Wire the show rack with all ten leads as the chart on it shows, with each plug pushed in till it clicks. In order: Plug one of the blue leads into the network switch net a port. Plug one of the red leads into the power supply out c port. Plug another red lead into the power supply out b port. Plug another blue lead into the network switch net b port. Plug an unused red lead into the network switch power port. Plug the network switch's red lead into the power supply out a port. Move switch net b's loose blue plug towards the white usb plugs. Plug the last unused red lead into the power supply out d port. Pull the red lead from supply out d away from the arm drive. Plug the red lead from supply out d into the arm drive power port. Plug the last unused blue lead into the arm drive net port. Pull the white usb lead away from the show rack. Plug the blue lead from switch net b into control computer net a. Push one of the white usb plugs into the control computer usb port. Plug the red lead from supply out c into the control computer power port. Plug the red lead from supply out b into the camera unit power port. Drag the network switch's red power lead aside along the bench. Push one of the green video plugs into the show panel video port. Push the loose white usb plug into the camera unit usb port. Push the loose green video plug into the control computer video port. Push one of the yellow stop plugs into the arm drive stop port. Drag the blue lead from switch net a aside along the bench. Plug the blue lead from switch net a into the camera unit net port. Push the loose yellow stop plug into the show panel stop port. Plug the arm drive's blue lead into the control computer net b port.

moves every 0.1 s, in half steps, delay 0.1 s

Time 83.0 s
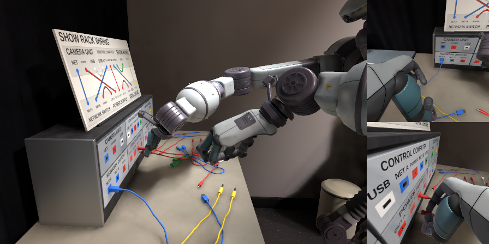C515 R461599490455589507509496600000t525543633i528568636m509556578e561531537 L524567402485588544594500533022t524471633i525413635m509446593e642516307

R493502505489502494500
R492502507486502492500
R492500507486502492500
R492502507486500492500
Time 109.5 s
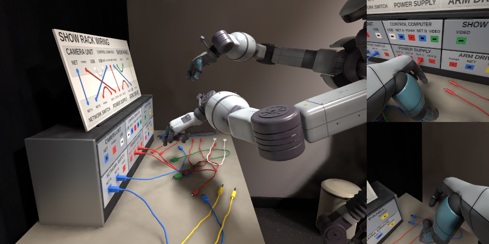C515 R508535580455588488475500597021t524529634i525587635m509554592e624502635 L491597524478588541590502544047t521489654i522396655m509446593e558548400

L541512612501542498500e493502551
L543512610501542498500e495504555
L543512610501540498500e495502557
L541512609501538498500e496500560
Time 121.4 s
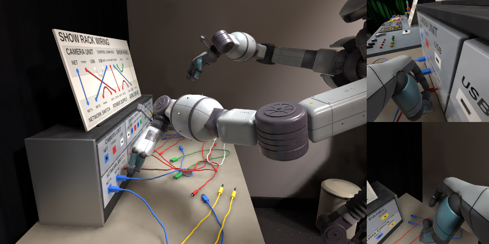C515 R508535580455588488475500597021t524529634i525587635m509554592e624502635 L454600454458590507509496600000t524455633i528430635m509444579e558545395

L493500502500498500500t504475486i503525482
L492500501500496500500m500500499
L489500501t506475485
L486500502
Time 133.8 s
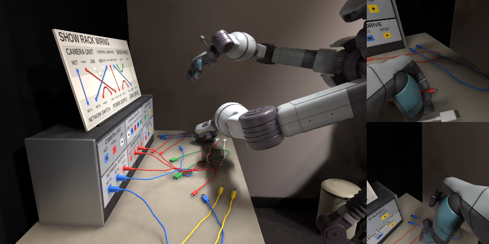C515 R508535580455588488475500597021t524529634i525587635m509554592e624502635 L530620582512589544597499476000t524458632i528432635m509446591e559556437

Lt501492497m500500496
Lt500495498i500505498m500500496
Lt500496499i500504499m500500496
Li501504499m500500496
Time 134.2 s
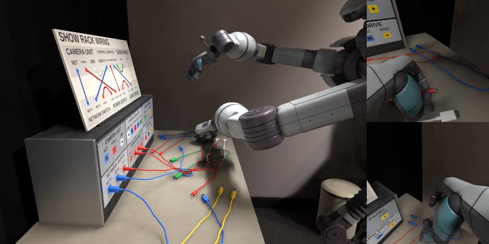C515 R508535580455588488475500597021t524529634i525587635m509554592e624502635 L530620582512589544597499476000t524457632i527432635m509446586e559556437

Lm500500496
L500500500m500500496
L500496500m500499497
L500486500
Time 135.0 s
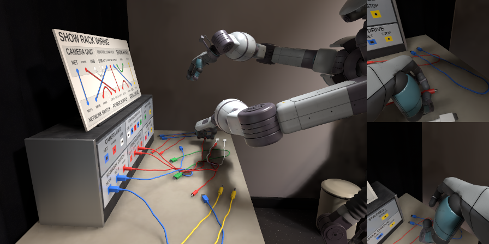C515 R508535580455588488475500597021t524529634i525587635m509554592e624501635 L529611582511589544597499476000t524458633i528432636m509444578e556549435

L441420443i500504497e479446445
L422436428t501494498i500505497e485452435
L415448420t501495498i500504497e489458433
L413456416t501496499i501504498e493464431
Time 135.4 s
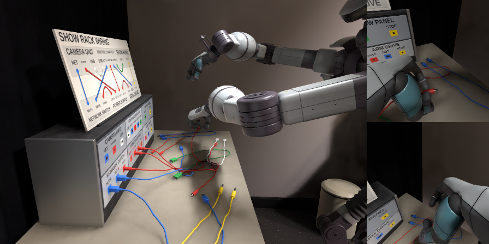C515 R508535580455588488475500597021t524529634i525587635m509554592e624502635 L518597571511589544597500476000t524457633i527432636m509444578e554541426

L416462413e496468431
L422464408501492498500e501472432
L429472400500476497500t501496498e504480434
L435476395499456494500e505488445
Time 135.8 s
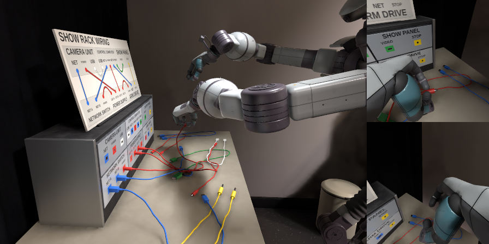C515 R508535580455588488475500597021t524529634i525587635m509554592e624502635 L500588552511589544598499478000t524457633i528432636m509444578e553534411

L443484391501440493500e507496452
L450488389501430493500t501495498i501506497e507498462
L454494387501426493500t501494497e505498471
L458498385502426491500t501493497i501507496e506500474
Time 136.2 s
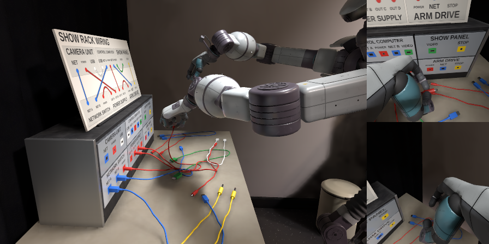C515 R508535580455588488475500597021t524529634i525587635m509554592e624501635 L486584529496588547598494519000t524457633i528432636m509444578e554533399

L465504383502428491500t501492496i501508495e506504477
L478512380502428491500t502491496i502509495e509510476
L490520380503426492500e510518477
L494530383504426495500t502490496i502510495e511524480
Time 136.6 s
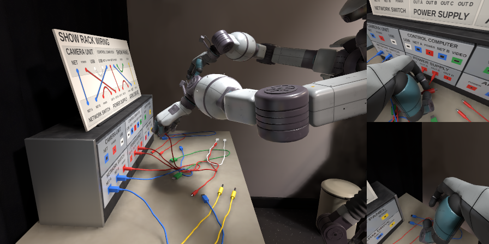C515 R508535580455588488475500597021t524529634i525587635m509554592e624502635 L478585503478588543574487566000t524457633i527432636m509444578e556534392

L490542387504426495500e510530487
L474546408505432497500e504530508
L452550441505442497500e497528536
L443546472502458497500e491522554
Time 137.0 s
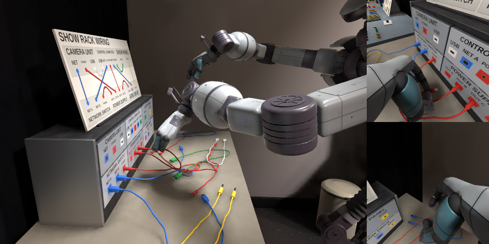C515 R508534580455588488475500597021t524529634i525587635m509554592e624502635 L474592479461587531531481593000t525457633i528432636m509444578e559540388

L448534495498474499500e489514555
L463524501497488500500e490506541
L476512504499494502500
L488506503
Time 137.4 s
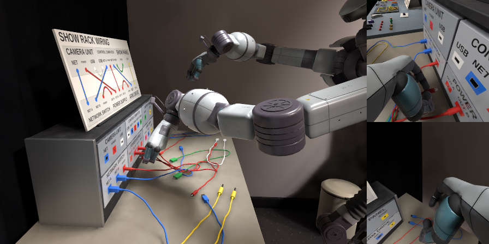C515 R508535581455588488475500597021t524529634i525587635m509554592e624502635 L463599475457587523510479597000t525457633i528432636m509444578e557543398

L493506502t501491496i501509495
L496504502t501494498i501506497
Lt501496498i501505497
hold
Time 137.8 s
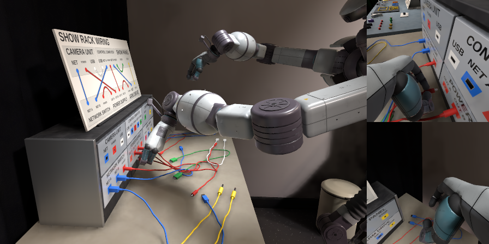C515 R508535580455588488475500597021t524529634i525587635m509554592e624502635 L461600475456587523509479597000t525457633i527432636m509444578e556543400

Lt501495498
hold
hold
L496500502498500499500
L492498501495500496500
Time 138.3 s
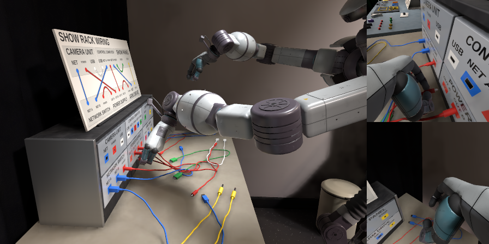C515 R508535580455588488475500597021t524529634i525587635m509554592e624502635 L461600475456587523509479597000t525457633i527432636m509444578e556543401

L488496503492500494500
L485496503491500493500
L486498502492500494500
L489498501495500496500
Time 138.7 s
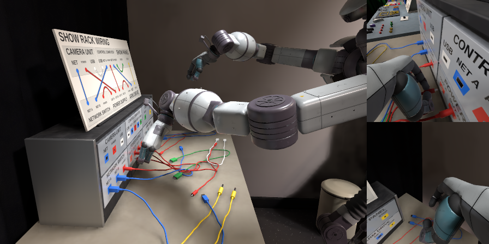C515 R508535580455588488475500597021t524529634i525587635m509554592e624502635 L459600475460590518508484598000t525457633i527432636m509444578e555542405

L490498500497500498500
L492498501
L493500499
L494500501
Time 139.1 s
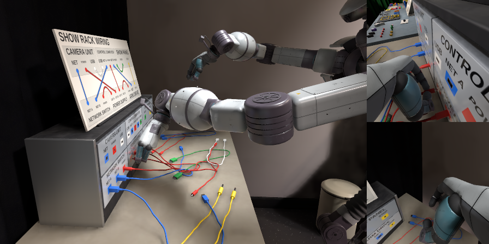C515 R508535580455588488475500597021t524529634i525587635m509554592e624502635 L456600475462591516508486599000t525457633i527432636m509444578e554541409

L494500501500498500500
L496500502
L497500500
Lt501494498i501506497
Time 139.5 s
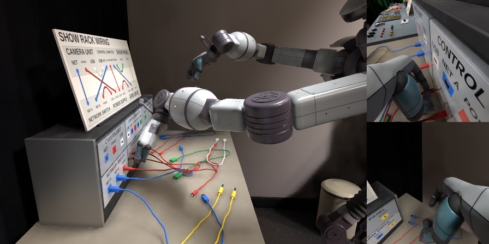C515 R508535580455588488475500597021t524529634i525587635m509554592e624502635 L456600476462591516507486599000t525457633i527432636m509444578e554540410

Lt501493497i501507496
Lt502492496i502508495
L497500500t502488495i502511494m500500501
L497500500500498500500t503480490i504518488m500501502
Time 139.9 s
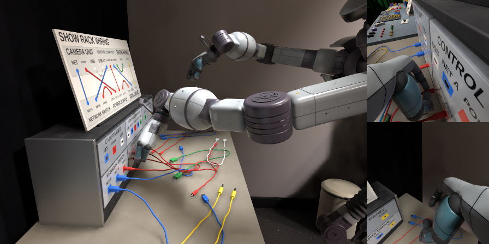C515 R508535580455588488475500597021t524529634i525587635m509554592e624502635 L456600476462591516507486599000t525457633i527432636m509444578e554540410

Lt504474485i506524483
L494500501500498500500t504474484i506525482m501500500
L492500501500496497500t504473484i506526481m500499499
L487500500
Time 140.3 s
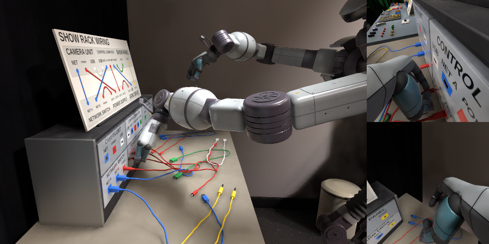C515 R509535580455588488475500597021t524529634i525587635m509554592e624502635 L455600476462591515506486599000t524456633i527432636m509445580e554540412

L484500500
L484500500
L482500501
L480502499
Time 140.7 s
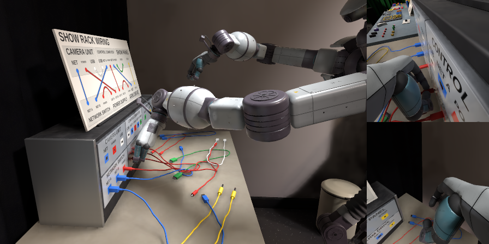C515 R509534580455588488475500597021t524529634i525587635m509554592e624502635 L454599476462592514505486599000t523455633i527432637m509444579e554540413

L479502501
L482502501
L480502499
L480502499
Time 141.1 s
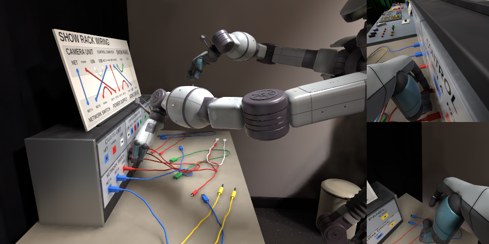C515 R509534580455588488475500597021t524529634i525587635m509554592e624502635 L452599476462591514505486599000t521455633i527431637m509444579e554540415

L496504499
hold
hold
hold
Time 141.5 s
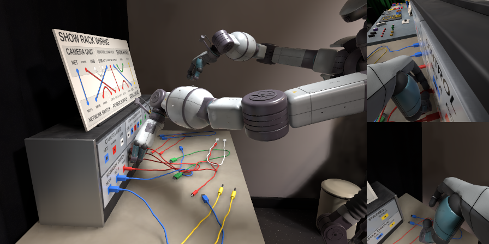C515 R508535580455588488475500597021t524529634i525587635m509554592e624502635 L452600476462591514504486599000t520455633i527432637m509444579e554540415

hold
hold
L497502500
hold
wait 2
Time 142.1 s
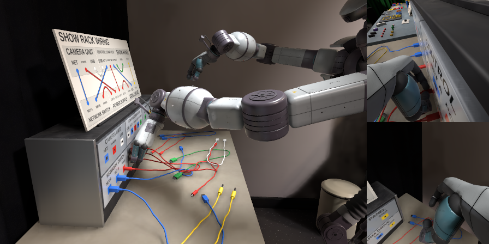C515 R508535580455588488475500597021t524529634i525587635m509554592e624502635 L452599476462591514505486599000t520455633i527432637m509444579e554540415

hold
L500500500
hold
hold
hold
L500500500
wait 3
Lt505480489i504521486
Lt502493497i502508496
Lt500501500i499500500
Li500499500
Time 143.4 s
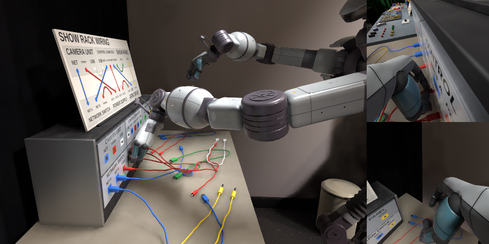C515 R508535580455588488475500597021t524529634i525587635m509554592e624502635 L453599476462591514504486599000t521455633i528432637m509444579e554540414

Lt500501500i499499500
Lt500501500i500499500
Lt500503500i499497500
Lt501508500i499491499m500501504
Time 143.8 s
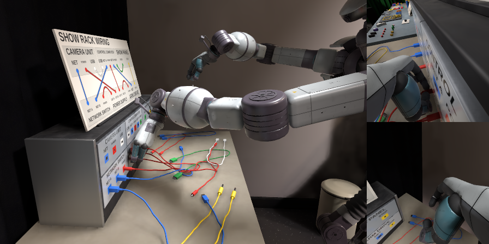C515 R508535580455588488475500597021t524529634i525587635m509554592e624502635 L452599476462591514505486599000t521457633i527430637m509444579e554540415

Lt503507500i499490498m500500507
Lt503503500i500495498m500500507
Li500499499m500500507
L500498500m500501506
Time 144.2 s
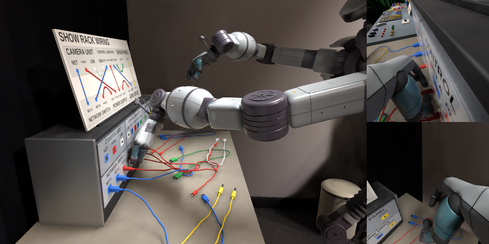C515 R508535580455588488475500597021t524529634i525587635m509554592e624502635 L452600476462591514505486599010t523464633i526421635m509444585e554540415

L500494497m500501505
L504486498m500501504
L514476501500504500500t501501500i500498500
L536462513499518502500t500504500i499496500
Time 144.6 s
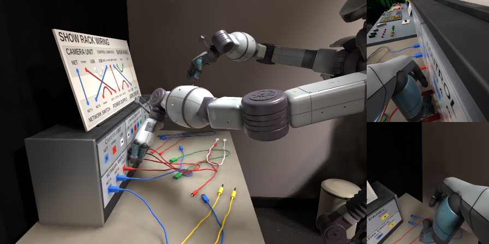C515 R508535580455588488475500597021t524529634i525587635m509554592e624502635 L453598476462591514505486599009t524463633i526422635m509446592e554540414

L553454529496532502500
L562472557496544502500e502488458
L564498584496552505500t500501500i500499500e502498478
L561520600496554505500e504506488
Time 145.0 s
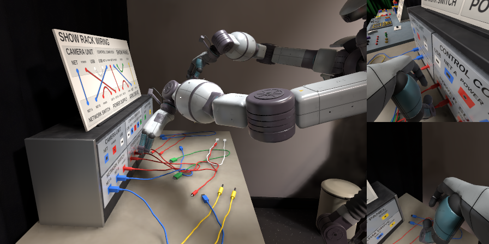C515 R508534580455588488475500597021t524529634i525587635m509554592e624502635 L463590483464591520526489596014t524466633i526418635m509446593e554537405

L557528602496556505500e502510497
L556530600499556504500e503514500
L556528600501556506500e503514502
L556528600501556506500e503512505
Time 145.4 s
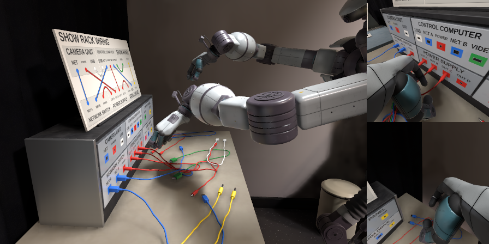C515 R508535580455588488475500597021t524529634i525587635m509554592e624502635 L476596505471591531562493578014t524466633i526417635m509446593e555539404

L556530600502558507500e502514507
L556530600502556507500e503516510
L552530595503552505500e502516514
L544524583503546505500e502512514
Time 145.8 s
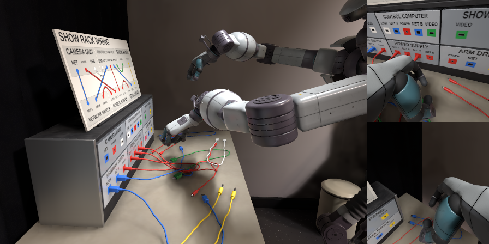C515 R508535580455588488475500597021t524529634i525587635m509554592e624502635 L489602526482590540589497546014t524466633i526417635m509446593e555542407

L533518565503536505500e501510511
L524512544503524502500e501508508
L514508527504514501500e501506506
L503504512
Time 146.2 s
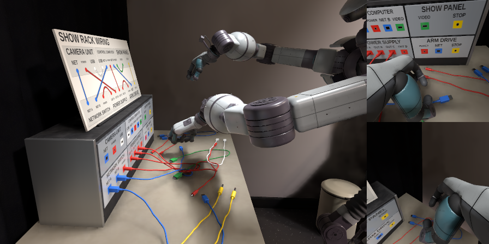C515 R508535580455588488475500597021t524529634i525587635m509554592e624502635 L498606542491589545598500519014t524466633i526417635m509446593e555544410

L500502503
hold
hold
L498504506
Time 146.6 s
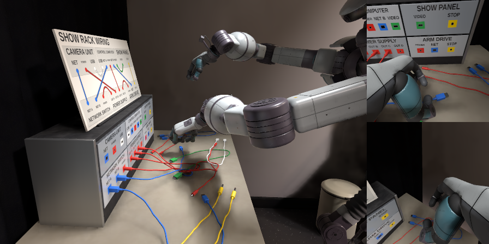C515 R508535580455588488475500597021t524529634i525587635m509554592e624502635 L498606543492588546598500518014t524466633i526417635m509446593e555544410

L496512515
L496524528502498501500
L495532535502496501500
L494540533
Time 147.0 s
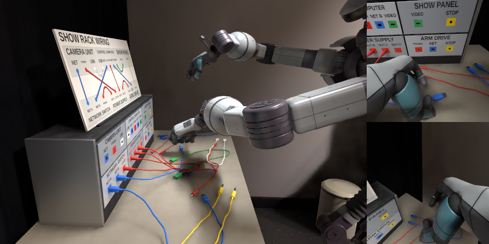C515 R508535580455588488475500597021t524529634i525587635m509554592e624502635 L497609546492588547598500519014t524466633i526417635m509446593e555546414

L494540526502498501500e504520531
L499538514e504516518
L501528506
L500518500
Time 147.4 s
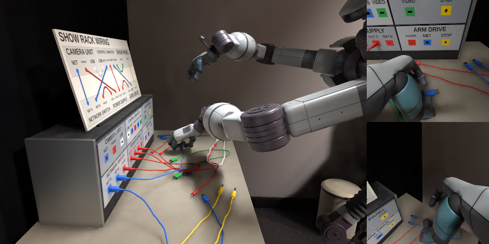C515 R508535580455588488475500597021t524529634i525587635m509554592e624502635 L496618552491588547598500520014t524466633i526417635m509446593e556552421

L500510497
hold
L500502500
Lt500499500i500502500
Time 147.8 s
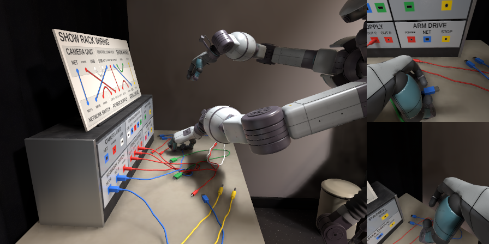C515 R508535580455588488475500597021t524529634i525587635m509554592e624502635 L496620551490587548598500520014t524466633i526417635m509446593e557553421

Lt500495500i501505500
hold
L500502500i501505500
Li500505500
Li500505500
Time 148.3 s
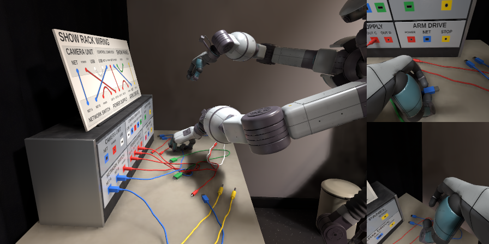C515 R508535580455588488475500597021t524529634i525587635m509554592e624502635 L496620552490587548598500520007t525462633i527422635m509446593e557553421

Lt499499500i500505500
Lt500497500i501505500
Lt499496500i500502500
Lt501492496i502508495m500500498
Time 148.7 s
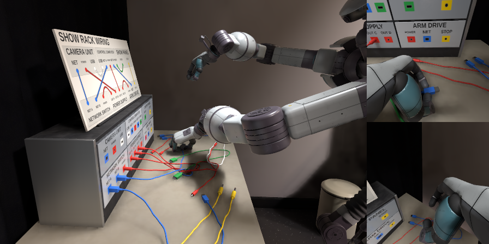C515 R508535580455588488475500597021t524529634i525587635m509554592e624502635 L497620552490587548598500520004t525461633i527428636m509446593e557553421

Lt502482491i504517489m500501496
Lt503479489i505520487
Lt502483492i504517490m500500496
Lt502486494i503515492m500500496
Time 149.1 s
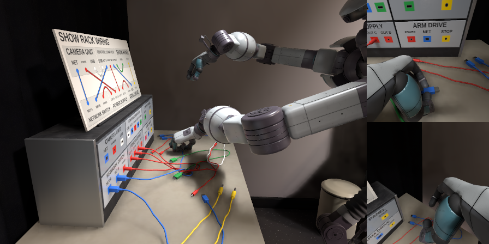C515 R508535580455588488475500597021t524529634i525587635m509554592e624502635 L496620551490587547598500520001t524459632i527429635m509447589e557553421

Lt501489496i502512494m500500496
Lm500500496
Lm500500496
hold
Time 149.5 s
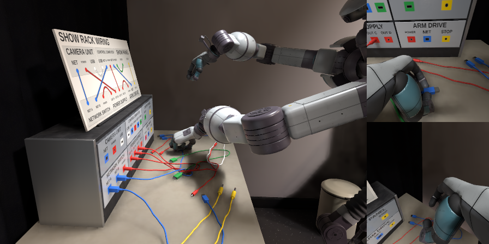C515 R508535580455588488475500597021t524529634i525587635m509554592e624502635 L496620551490587547598500520001t524459633i527429636m509446585e557553421

L500500500m500500496
L500496500
L502488501
L503478505m500498498
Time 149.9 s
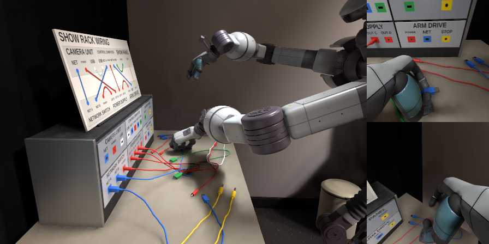C515 R508535580455588488475500597021t524529634i525587635m509554592e624502635 L496620551490587547598500520001t524459633i527429636m509446580e557553421

L521472519
L541472538500502500500e497488523
L562482557500512500500t502488494i503514492e496488530
L573490568500526500500t502489495i503512493e498492532
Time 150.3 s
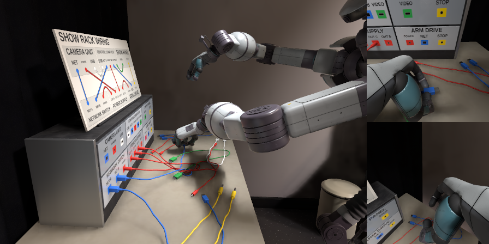C515 R508535580455588488475500597021t524529634i525587635m509554592e624502635 L501614555491587548598500520002t524459633i527429636m509444578e556551423

L580502573498546499500e498492522
L572508570500560500500t502488495i502513492e496486515
L556518555500556500500t502485493i502516490e497488510
L539526538501544498500t502482492i502518489e497494510
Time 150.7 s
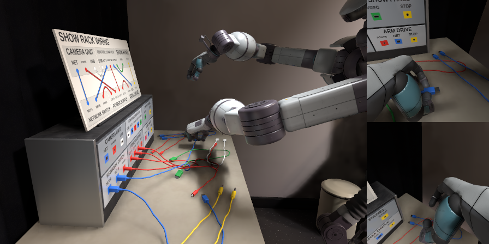C515 R508535580455588488475500597021t524529634i525587635m509554592e624501635 L518614571505588548599500489002t524459632i528429636m509444578e556548428

L519524521501526498500t503480490i504520487e501500506
L505522507501510498500t504477488i505523485e502506501
L500512500t504478488
L501510498t503482491i503519488m500499498
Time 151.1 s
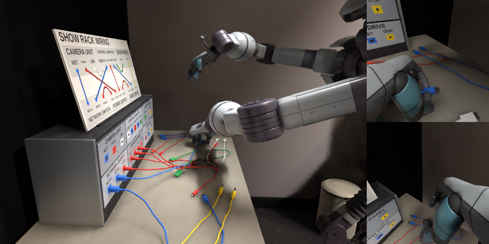C515 R508535580455588488475500597021t524529634i525587635m509554592e624502635 L524620576515588545595500469001t524458633i528429636m509444578e556548430

Lt503486493i503516490
Lt503485493
L500506500500500500500t504482492i504518489m500500501
Lt504480490i505520487
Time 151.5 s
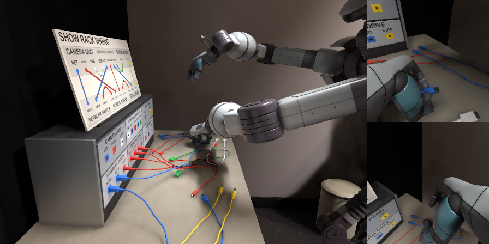C515 R508535580455588488475500597021t524529634i525587635m509554592e624502635 L524620576515588546595500468002t524459633i527429636m509443577e556549430

L500500500t504477488i505523485
hold
hold
Lm500501501
Lt504481490i504520487
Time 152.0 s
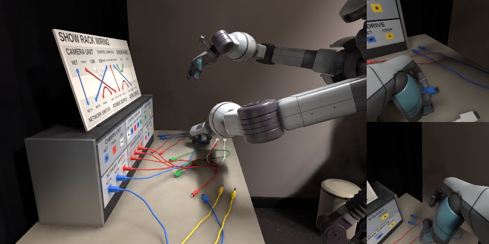C515 R508535580455588488475500597021t524529634i525587635m509554592e624502635 L524620576515588546595500468002t524458633i527429636m509443578e556549430

Lt501492496i501509495m501500500
Lt500501500i500500501m500499499
Li500499500
Lt500501500
